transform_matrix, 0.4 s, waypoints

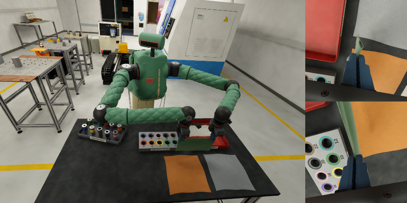R 773 -32 1035, 0 -1 -100, 96 -28 0, 2. L 831 172 1036, 0 0 -100, 96 -28 0, 2. Base. Camera 1300 -473 1747, -77 32 -56, 34 94 7
right matrix: 0.280 0.960 -0.003 0.773 0.960 -0.280 -0.006 -0.032 -0.006 -0.001 -1.000 1.035; gripper: 0.002
left matrix: 0.279 0.960 0.003 0.831 0.960 -0.279 0.000 0.172 0.001 0.003 -1.000 1.036; gripper: 0.002
base: 0.000 0.000 0.000

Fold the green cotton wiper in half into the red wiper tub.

right matrix: 0.295 0.956 0.000 0.765 0.956 -0.295 0.000 0.046 0.000 0.000 -1.000 1.033; gripper: 0.001
left matrix: 0.299 0.954 -0.003 0.822 0.954 -0.299 0.003 0.250 0.002 -0.004 -1.000 1.033; gripper: 0.003
